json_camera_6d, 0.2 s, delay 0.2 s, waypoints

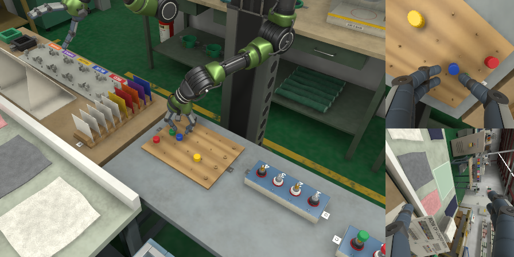R -475 -326 1064, -70 71 -9, -36 -46 -81, 126, tips 0 -75 146, 12 74 147, -12 74 147. L -44 -1 1204, 2 73 69, -99 -9 12, 30, tips 0 24 145, 12 -23 146, -12 -23 146. Base. Camera 897, -1 -72 -69
{"right": {"position": [-0.475, -0.326, 1.064], "rotation": [0.617, 0.539, -0.574, -0.358, -0.458, -0.814], "gripper": 0.126, "thumb": [0.000, -0.075, 0.146], "index": [0.012, 0.074, 0.147], "middle": [-0.012, 0.074, 0.147]}, "left": {"position": [-0.044, -0.001, 1.204], "rotation": [-0.147, 0.682, -0.716, -0.989, -0.089, 0.118], "gripper": 0.030, "thumb": [0.000, 0.024, 0.145], "index": [0.012, -0.023, 0.146], "middle": [-0.012, -0.023, 0.146]}, "base": [0.000, 0.000, 0.000]}

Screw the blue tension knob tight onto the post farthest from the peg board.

{"right": {"position": [-0.474, -0.326, 1.064], "rotation": [0.617, 0.539, -0.573, -0.357, -0.458, -0.814], "gripper": 0.126, "thumb": [0.000, -0.075, 0.146], "index": [0.012, 0.074, 0.147], "middle": [-0.012, 0.074, 0.147]}, "left": {"position": [-0.054, 0.000, 1.215], "rotation": [-0.147, 0.684, -0.715, -0.989, -0.093, 0.114], "gripper": 0.030, "thumb": [0.000, 0.024, 0.145], "index": [0.012, -0.023, 0.146], "middle": [-0.012, -0.023, 0.146]}, "base": [0.000, 0.000, 0.000]}
